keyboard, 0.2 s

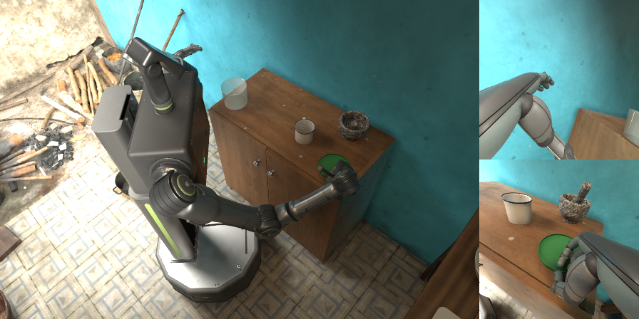R 253 1215 779, -30 93 21, 57 0 82, 2, tips 21 41 128, 23 68 129, 8 52 80, -12 49 70, -26 48 63. L -369 1168 1551, 87 32 -37, -49 52 -71, 114, tips 18 37 133, 25 -146 133, 5 -146 133, -15 -148 130, -35 -143 106. Camera 2018, -8 80 60, 99 10 0

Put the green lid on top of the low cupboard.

R> z7 thumb 0 -1 0 index -1 1 0 middle -1 0 4 ring 0 0 2 little 0 0 3
